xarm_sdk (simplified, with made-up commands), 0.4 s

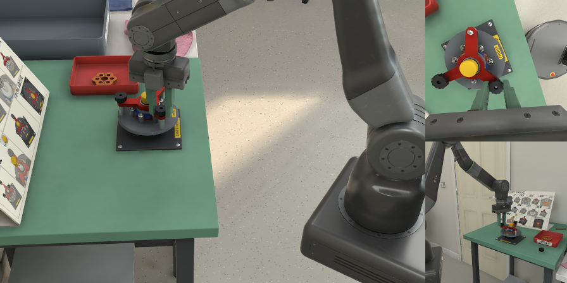R 522 87 935, 0 0 -100, -96 -29 0, 25. Base. Camera -81 912 1705, 38 -66 -64, -85 -52 3
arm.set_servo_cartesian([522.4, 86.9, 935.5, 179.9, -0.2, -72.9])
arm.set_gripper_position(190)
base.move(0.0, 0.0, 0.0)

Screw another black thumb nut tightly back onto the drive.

arm.set_servo_cartesian([521.9, 85.6, 935.4, 180.2, -0.1, -121.1])
arm.set_gripper_position(120)
